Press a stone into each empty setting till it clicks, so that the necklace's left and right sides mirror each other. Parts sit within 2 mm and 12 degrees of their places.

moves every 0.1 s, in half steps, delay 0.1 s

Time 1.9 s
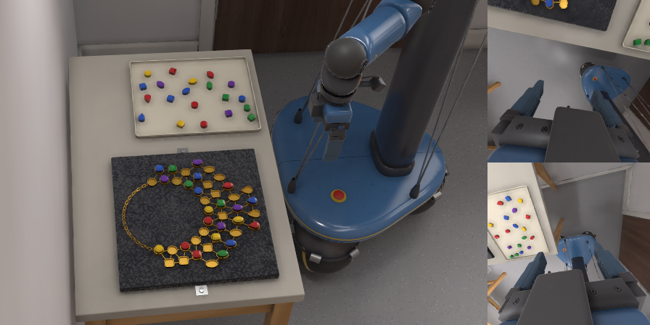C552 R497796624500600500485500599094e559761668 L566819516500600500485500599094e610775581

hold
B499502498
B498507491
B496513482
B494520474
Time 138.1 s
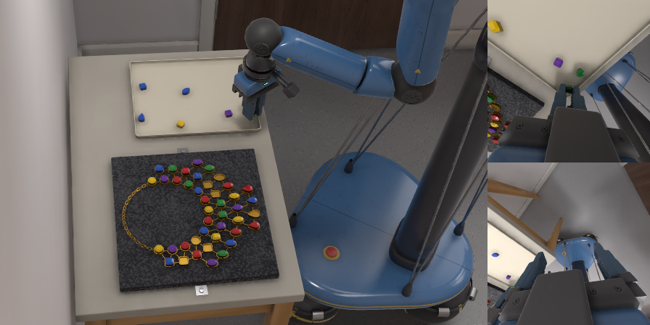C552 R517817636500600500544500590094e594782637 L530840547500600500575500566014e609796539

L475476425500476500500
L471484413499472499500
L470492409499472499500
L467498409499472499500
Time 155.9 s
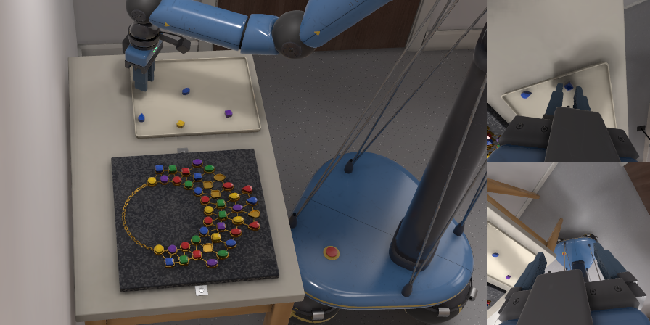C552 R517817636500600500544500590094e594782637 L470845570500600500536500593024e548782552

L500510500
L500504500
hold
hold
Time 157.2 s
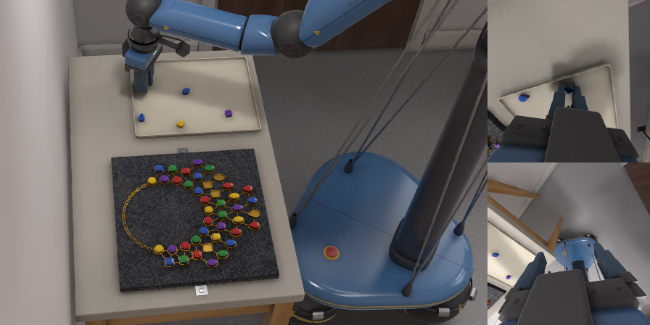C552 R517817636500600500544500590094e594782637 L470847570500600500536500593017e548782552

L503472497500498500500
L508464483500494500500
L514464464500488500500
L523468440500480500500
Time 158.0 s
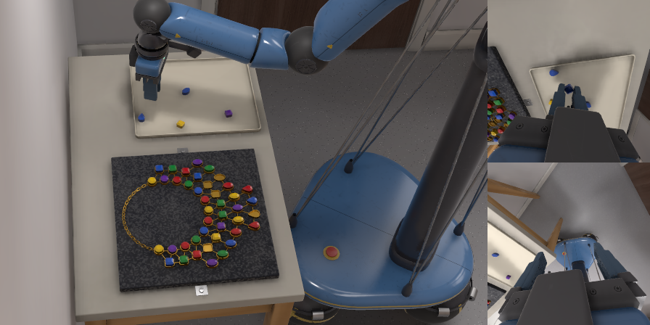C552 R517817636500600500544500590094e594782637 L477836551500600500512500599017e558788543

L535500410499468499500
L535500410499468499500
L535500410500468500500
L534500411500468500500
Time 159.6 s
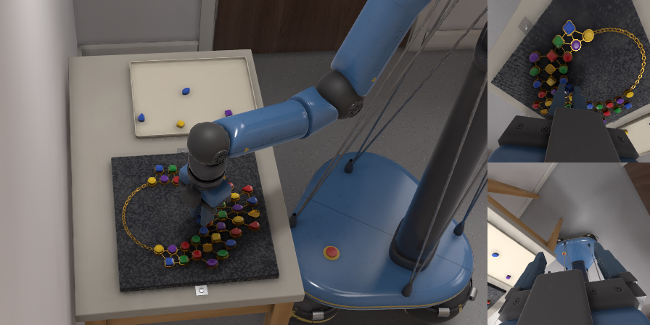C552 R517817636500600500544500590094e594782637 L507837471500600501425500566017e570790519

L514504464500486500500
L508504483
hold
L500502500
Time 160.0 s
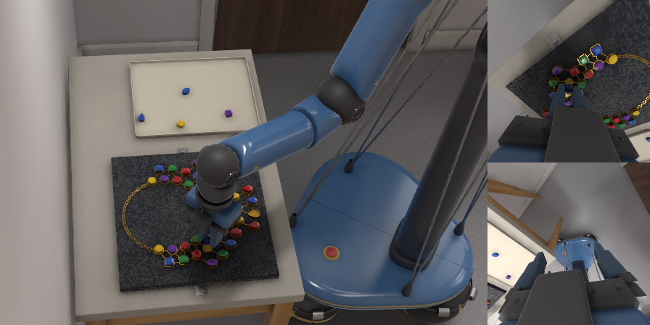C552 R517817636500600500544500590094e594782637 L510838464500600500419500559017e569789516

hold
hold
hold
hold
L500510500
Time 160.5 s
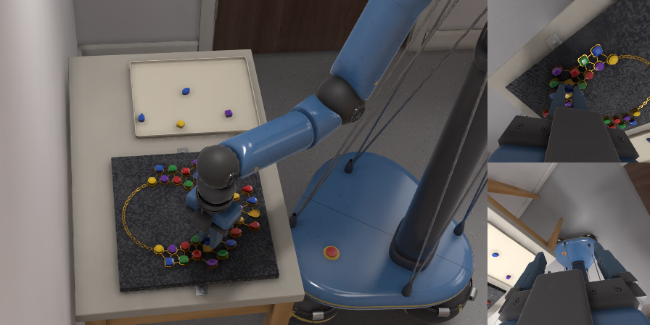C552 R517817636500600500544500590094e594782637 L510838464500600500419500559017e569789516

L500520500
L500520500
L500516500
L500516500
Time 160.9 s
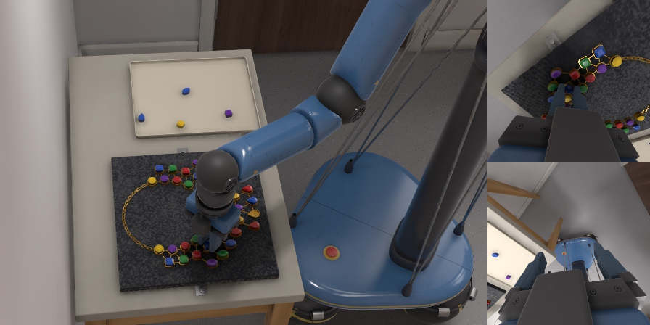C552 R517817636500600500544500590094e594782637 L510843464500600500419500559017e570789517

L500518500
L500522500
L501532501
L501534501
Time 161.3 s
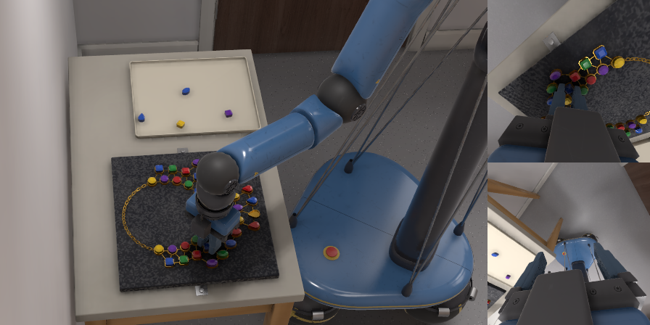C552 R518817636500600500544500590094e594782637 L510844464499600499419499559017e569789516

hold
hold
hold
L503512500
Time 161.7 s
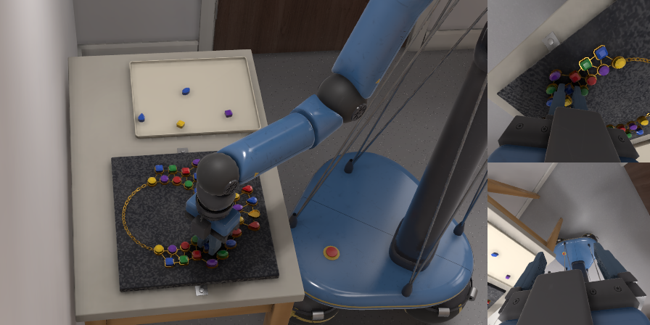C552 R518817636500600500544500590094e594782637 L510844464499600499419500559017e570789517

L503500500501500499510
L503498500501500499505
hold
hold
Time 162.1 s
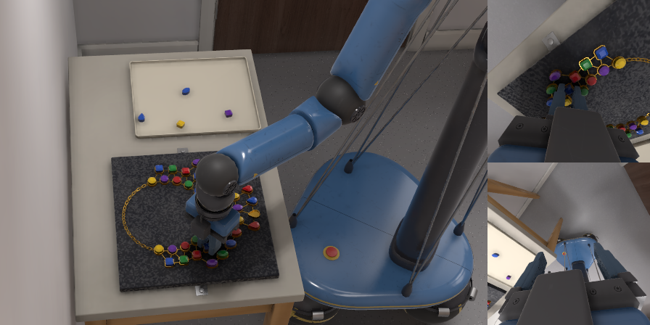C552 R517817635500600500544500590094e593782637 L510844464500600500420500559021e570790517

hold
hold
L500496500
L500488500
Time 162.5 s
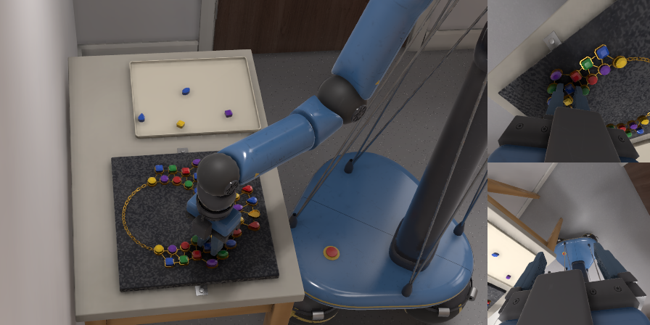C552 R517817636500600500544500590094e594782637 L510844464500600500419500559022e570790517

L500480503
L496478519
L493480540500498500500
L487484564501496499500
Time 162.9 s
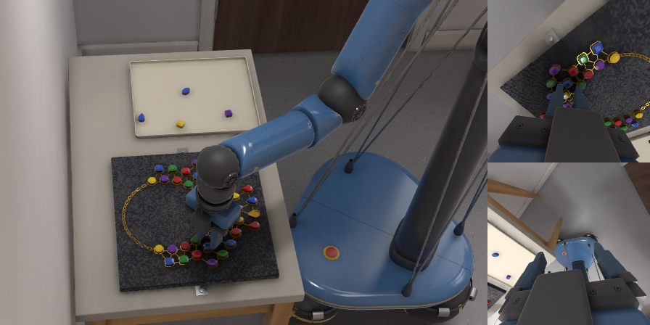C552 R517817636500600500544500590094e594782637 L509840468499600500419500559022e571790519

L482488581501496499500
L479492593500496500500
L480496598500494500500
L481500597500494500500
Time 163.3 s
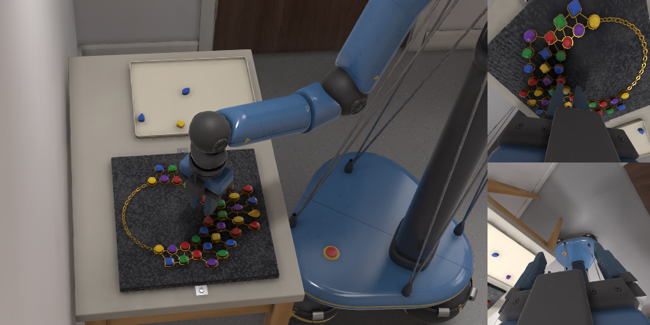C552 R517817636500600500544500590094e594782637 L505838488500600500417500556022e573793527

L479500596500496500500
L479500596501496501500
L479500596501494501500
L479500596501494499500
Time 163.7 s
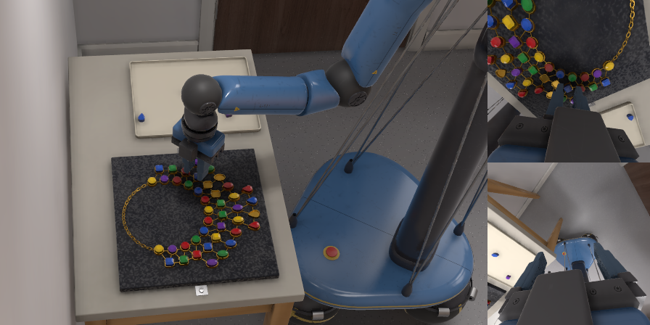C552 R517817636500600500544500590094e594782637 L501838507500600499415500553022e575794532

L478500597501496499500
L478504597501496501500
L479508596501494501500
L481512591
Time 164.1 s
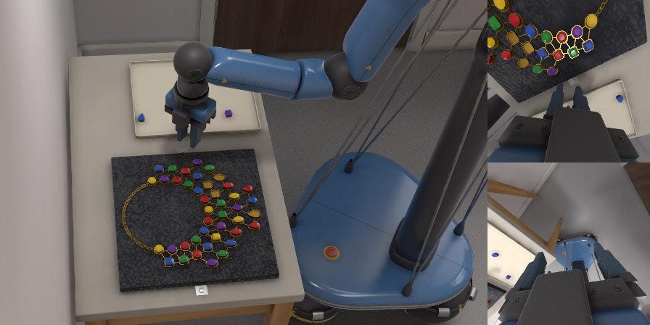C552 R517817636500600500544500590094e594782637 L496839531500600499413500549022e574794538

L482516581501496501500
L485514560501496501500
L491510539
L496506519
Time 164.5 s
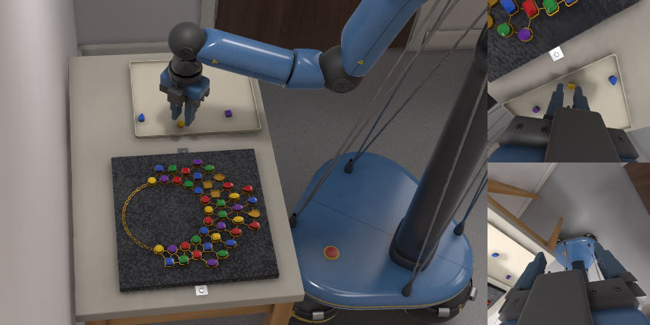C552 R517817636500600500544500590094e594782637 L493841544500600500412500547022e572794541

L500504506
hold
hold
hold
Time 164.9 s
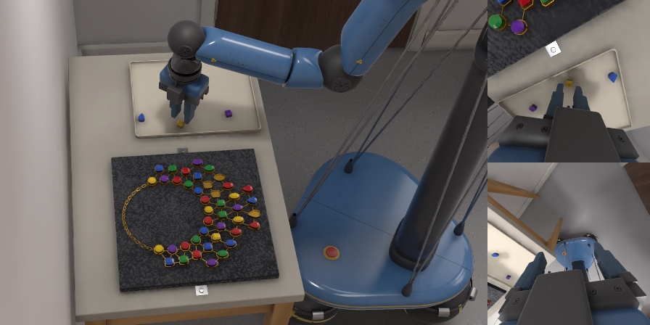C552 R517817636500600500544500590094e594782637 L493842546500600500412500547022e572794542

L500500500
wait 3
L500508500
L500516500
L500516500
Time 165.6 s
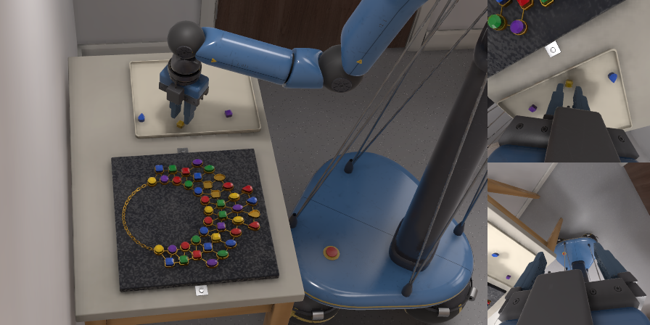C552 R517817636500600500544500590094e594782637 L493844546500600500412500547022e572794542

L500514500
L500510500
L500506500
hold
